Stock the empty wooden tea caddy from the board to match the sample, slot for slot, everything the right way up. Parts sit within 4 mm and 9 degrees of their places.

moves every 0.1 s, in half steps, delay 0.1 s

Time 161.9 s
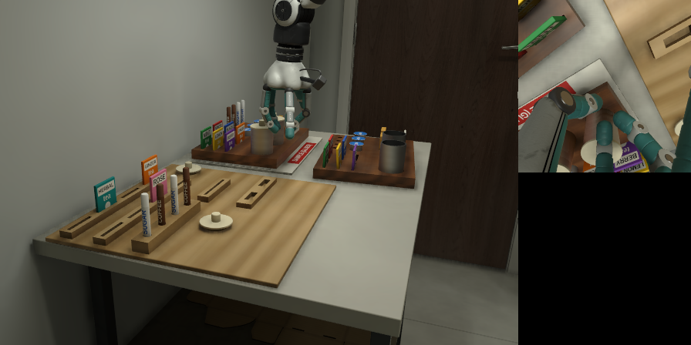C519 R520568520493600502403493524019t500483646i613463629m510514647r490514647l387464629e585436474

hold
hold
hold
hold
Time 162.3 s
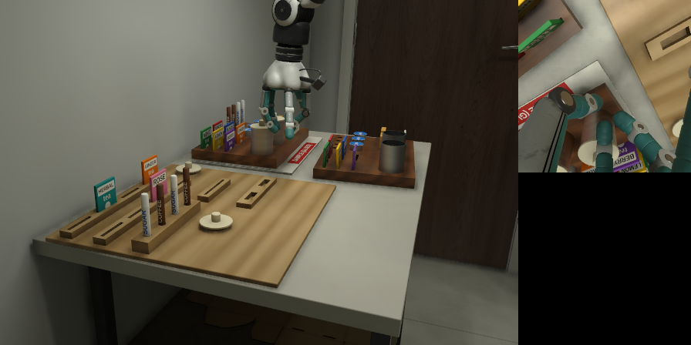C519 R519568519493600502403493524019t500483646i613463629m510514647r490514647l387464629e585437474

hold
hold
R487486493
R467476484
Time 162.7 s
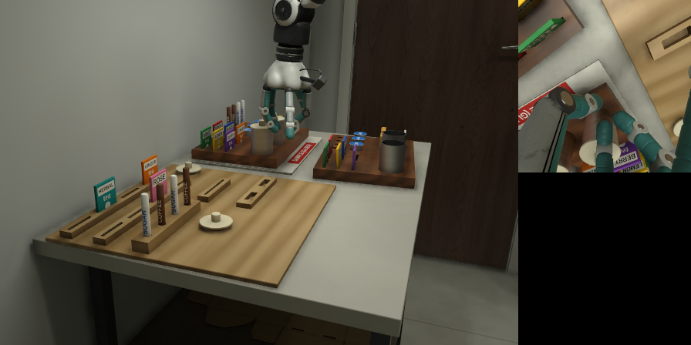C519 R519567519494600502403493524019t500483646i613463629m510514647r490514647l387464629e585436473

R442476474500502502500
R419482464500504504500
R403486457500504504500
R396490454500504504500
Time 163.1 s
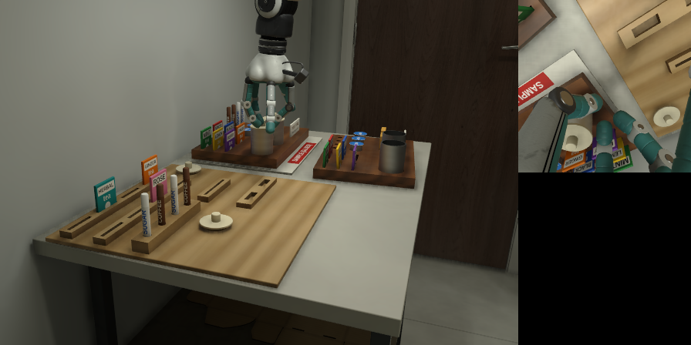C519 R504563513492600502404492526019t500483646i613463629m510514647r490514647l387464629e578440469

R394496454500506506500
R394498454503506508500
R394498454502504506500
R394502454500504506500
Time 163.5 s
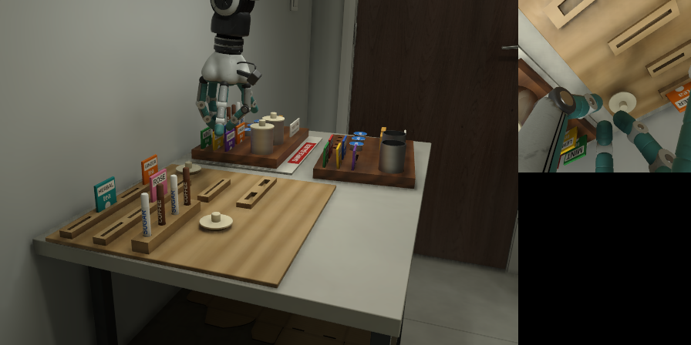C519 R480562503489599504405488530019t500483646i613463629m510514647r490514647l387464629e567451464

R396508456500506506500
R403512457500504506500
R417520464500502506500
R434526473
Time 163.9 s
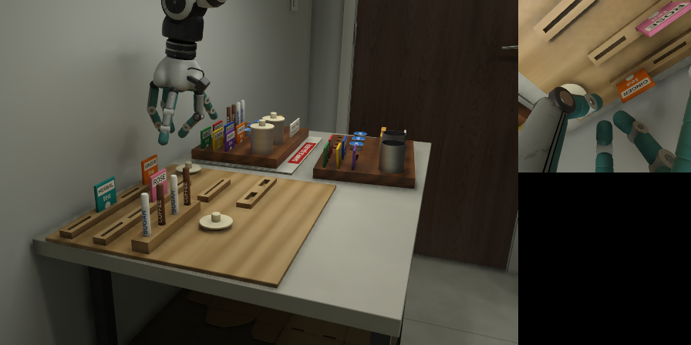C519 R457565493486599505407485533019t500483646i613463629m510514647r490514647l387464629e557471460

R461528485500502504500
R483526493
R496512500
hold
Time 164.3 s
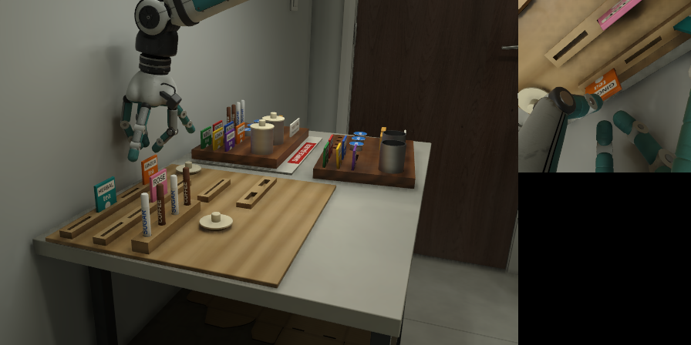C519 R449571490485599505407484534019t500483646i613463629m510514647r490514647l387464629e554482459

hold
R504498500
hold
R504502502t500501500m499498500r501499500
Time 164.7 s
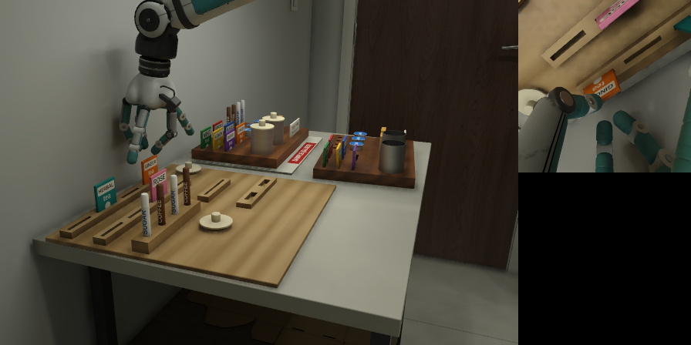C519 R449571490484599505407483534019t500483646i613463629m510514647r490514647l387464629e554482459

R504516502t500505500m497496500r503496500
R504532502500500498500
R504530500t500505500m497495500r503496500
R504518500t500505500m496495500r504495500
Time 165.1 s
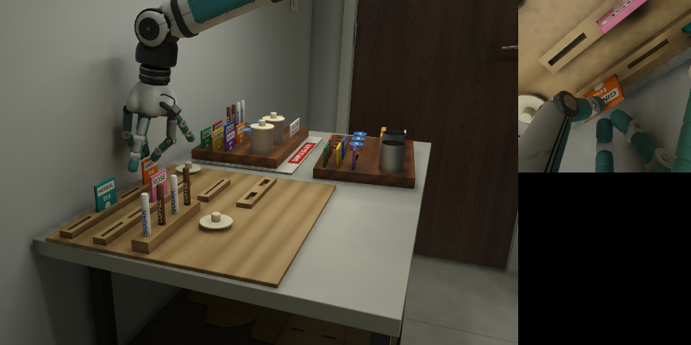C519 R449577490486599505407485534010t500487647i613463629m508511647r492511647l387464629e553487459

Rt500505500m496495500
R504500502t500505500m495494501r504495500
Rt500501499r504495500
Rt500504497i498501502m496495495r504495496l502500502
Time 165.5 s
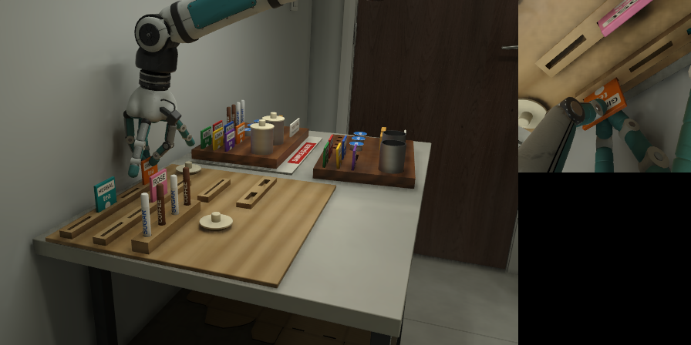C519 R449578490485599505407484534004t500490648i613463629m506508650r493508649l387464629e553487459

Rt500507495i495502504m495493493r505494494l506502505
Ri494502505
Rt500507496i494502505r505495495l506502505
Rt500506497i494502505m495494495l506502505
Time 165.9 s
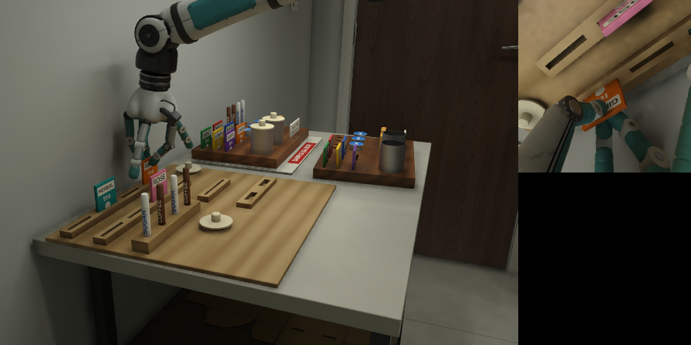C519 R449578490485599505407484534003t500491646i607465633m506508648r494508647l393465634e553488459

Ri494502505l506502505
Ri494502504l506502504
Rt500505497i494502504l506502504
Ri493502504l507502504
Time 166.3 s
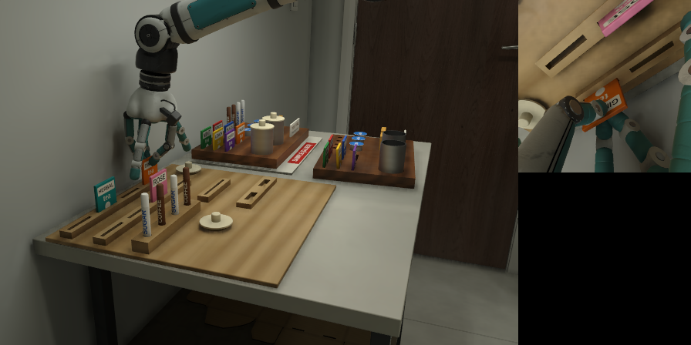C519 R449578490485599505407484534003t500491646i600468639m506508648r494508647l400468639e553488459

Ri493502504l507502504
R504496500i493502504m495494496l507502504
Ri494502503l507502503
hold
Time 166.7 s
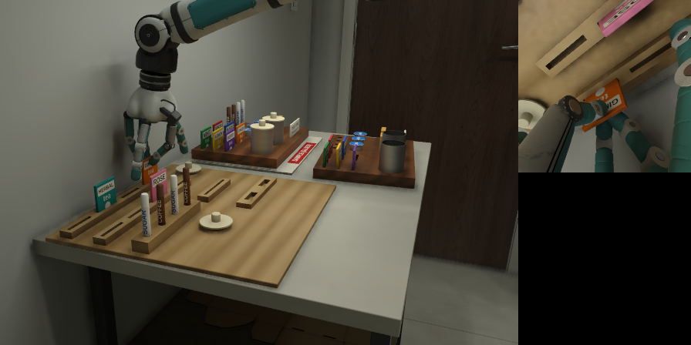C519 R449578490485599505407484534003t500491646i593470643m506508648r494508647l408470644e553487459

Ri496501502
hold
R504486502
R506464502
R512438505
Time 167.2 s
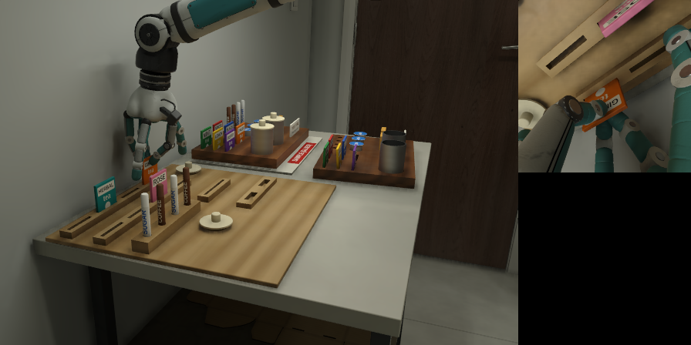C519 R449576490485599505407484534003t500491646i589471645m506508648r494508647l411471645e554484459

R527418508500498500500
R547418517
R570436525498500498500
R586456530498500496500
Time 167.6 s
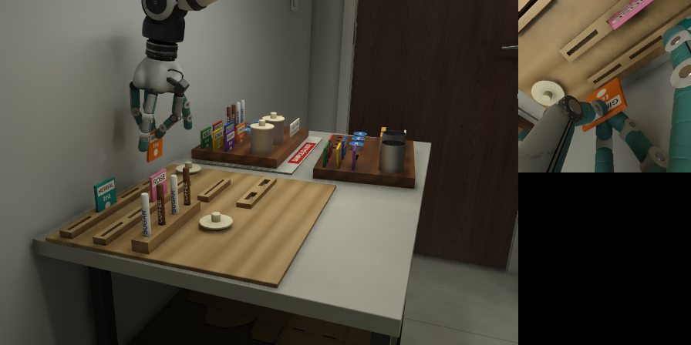C519 R457560492485599505407484533003t500491646i589471645m506508648r494508647l411471645e560462460

R599474535498498496500
R609486538498498496500
R615494540500498494500
R615498540500498494500
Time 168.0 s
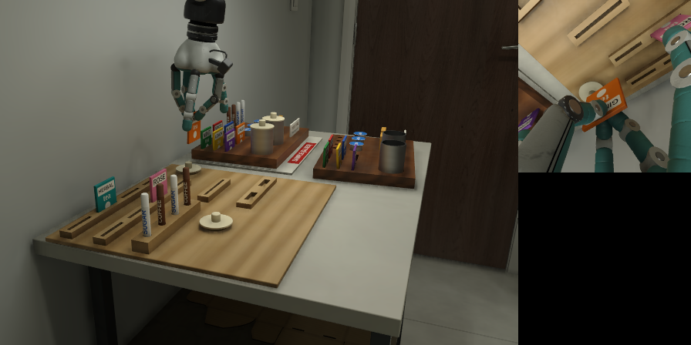C519 R479555500487599504406487532003t500491646i589471645m506508648r494508647l411471645e572444463

R613500540498498494500
R613498542497498492500
R613498540497498492500
R613498540498498494500t500506496m495495496l500500501
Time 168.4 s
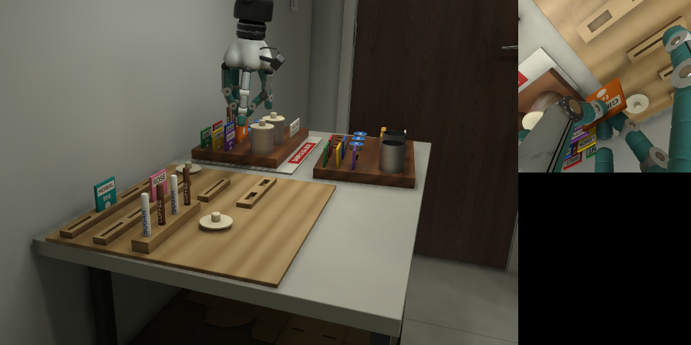C519 R504555509491600502405491530003t500491646i589471645m506508648r494508647l411471645e584433467

R613498540500498494500
R613498540500498494500
R613498538498498494500
R613498540498498494500
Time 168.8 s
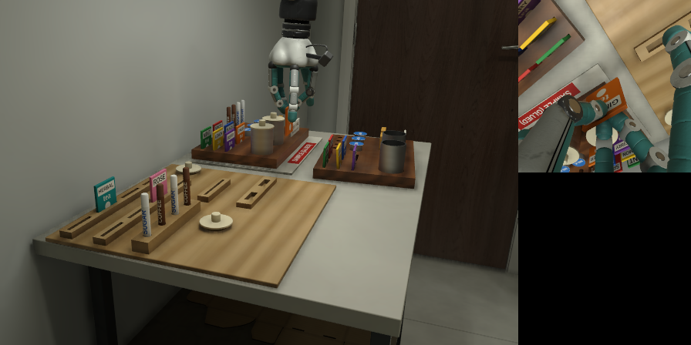C519 R529555517495600501404495529003t500491645i589471645m506508648r494508647l411471645e595426469

R613498540500498494500
R611502538500498494500
R605516536
R593534533500498496500
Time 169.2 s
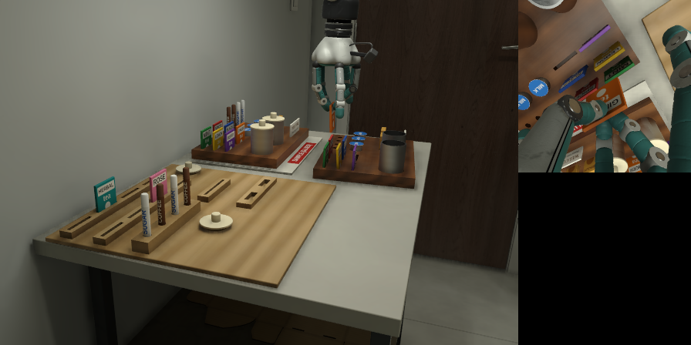C519 R553556526498600500404498527003t500491645i589471645m506508648r494508647l411471645e605423473

R564554521
R533564512
R514554503
R506536500
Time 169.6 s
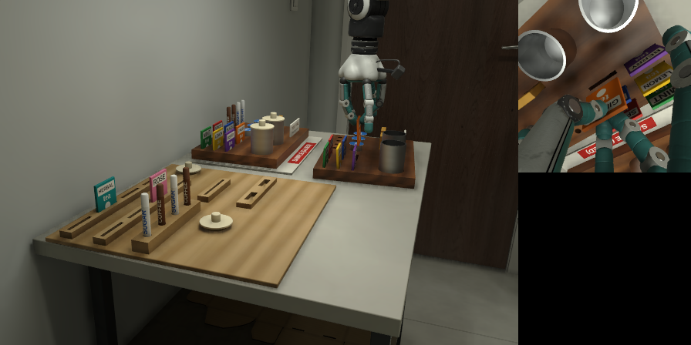C519 R565568530500600499404500527003t500491645i589471645m506508648r494508647l411471645e604427480

R502516498
hold
Rm496496497
hold
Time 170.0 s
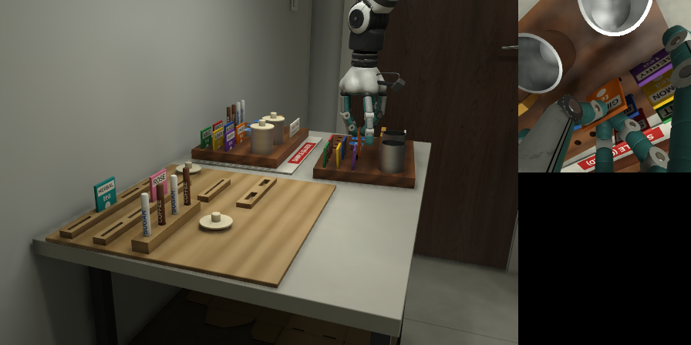C519 R565572530500600500404500527003t500491645i589471645m506508648r494508647l411471645e603428481

hold
hold
hold
R500500498
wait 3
R502500498502500506500
